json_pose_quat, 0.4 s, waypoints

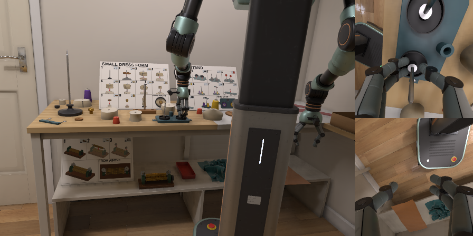R 112 -246 767, 0 0 -100, 0 100 0, 59, tips 0 -39 145, 12 38 146, -12 38 146. L 302 327 798, 0 0 -100, 87 49 0, 18, tips 0 18 146, 12 -17 146, -12 -17 147. Base. Camera -1035 200 1151, 96 10 -27, 12 -99 6
{"right": {"position": [0.112, -0.246, 0.767], "rotation": [0.001, 0.000, -1.000, 0.000], "gripper": 0.059, "thumb": [0.000, -0.039, 0.145], "index": [0.012, 0.038, 0.146], "middle": [-0.012, 0.038, 0.146]}, "left": {"position": [0.302, 0.327, 0.798], "rotation": [0.001, -0.504, -0.864, 0.002], "gripper": 0.018, "thumb": [0.000, 0.018, 0.146], "index": [0.012, -0.017, 0.146], "middle": [-0.012, -0.017, 0.147]}, "base": [0.000, 0.000, 0.000]}

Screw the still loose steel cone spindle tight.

{"right": {"gripper": 0.060}, "left": {"position": [0.300, 0.327, 0.799], "rotation": [0.000, -0.076, -0.997, 0.003], "gripper": 0.019, "thumb": [0.000, 0.019, 0.146], "middle": [-0.012, -0.018, 0.147]}}
